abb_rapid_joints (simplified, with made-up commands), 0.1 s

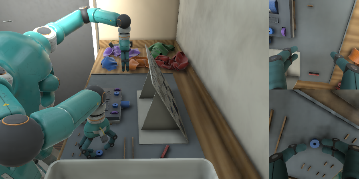R joints 96 81 -79 134 85 -77 -134, 374 -220 21, 0 -1 -100, -87 -50 1, 36, tips 0 -27 129, 12 26 131, -12 26 131. L joints 101 92 -68 113 -78 89 139, 460 322 134, 0 -1 -100, -5 100 -1, 90, tips 0 54 146, 12 -52 147, -12 -53 147. Torso joints 401. Base. Camera 490 -807 606, 2 87 -49, 100 -2 0
T_ROB_R: MoveAbsJ [95.9,80.6,-78.6,133.8,85.3,-77.3,-133.7], v10, fine, tool0;
T_ROB_R: g_MoveTo 36.0;
T_ROB_R: Set_thumb [0.0,-27.0,129.4];
T_ROB_R: Set_index [11.5,25.9,130.6];
T_ROB_R: Set_middle [-11.5,26.1,130.7];
T_ROB_L: MoveAbsJ [100.7,91.7,-68.0,112.6,-78.0,88.7,138.5], v10, fine, tool0;
T_ROB_L: g_MoveTo 89.9;
T_ROB_L: Set_thumb [0.0,54.2,145.9];
T_ROB_L: Set_index [11.5,-52.5,147.1];
T_ROB_L: Set_middle [-11.5,-53.0,146.6];
Set_torso [401.1];
Set_base [0.0,0.0,0.0];

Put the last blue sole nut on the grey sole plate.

T_ROB_R: MoveAbsJ [94.7,80.0,-79.1,133.5,83.5,-76.5,-133.4], v80, fine, tool0;
T_ROB_R: g_MoveTo 36.4;
T_ROB_R: Set_thumb [0.0,-27.5,129.4];
T_ROB_R: Set_index [11.5,26.0,130.5];
T_ROB_R: Set_middle [-11.5,26.2,130.6];
T_ROB_L: g_MoveTo 90.0;
T_ROB_L: Set_thumb [0.0,54.2,145.8];
T_ROB_L: Set_index [11.5,-52.4,147.1];
T_ROB_L: Set_middle [-11.5,-53.4,146.3];
Set_base [-0.1,0.0,0.0];
